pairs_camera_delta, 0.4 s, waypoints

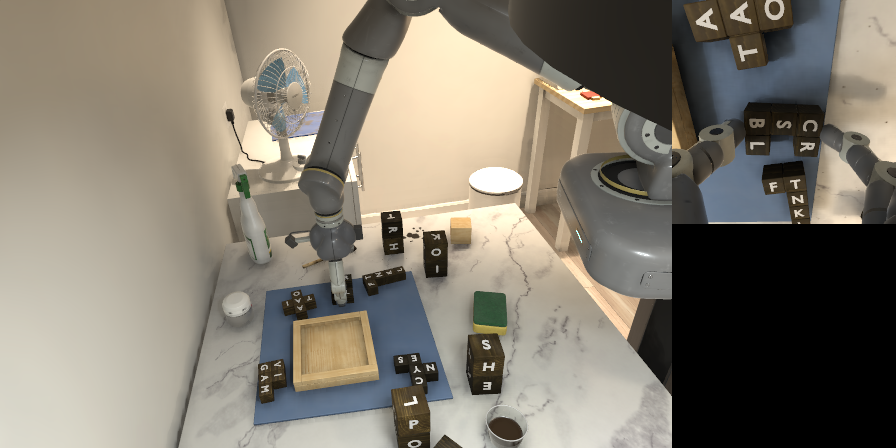R 9 136 1048, 12 82 56, -3 -56 83, 72, tips 0 -49 176, 30 118 162, 0 46 178, -30 118 162. Camera 721, -12 -83 -54

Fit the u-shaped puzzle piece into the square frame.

position x=-4 y=-25 z=-16 rotation rx=-0.1 ry=-0.4 rz=+0.0 grip=-15 thumb thumb_x=+0 thumb_y=+4 thumb_z=-1 index index_x=+0 index_y=-12 index_z=+8 middle middle_x=+0 middle_y=-5 middle_z=+0 ring ring_x=+0 ring_y=-12 ring_z=+8
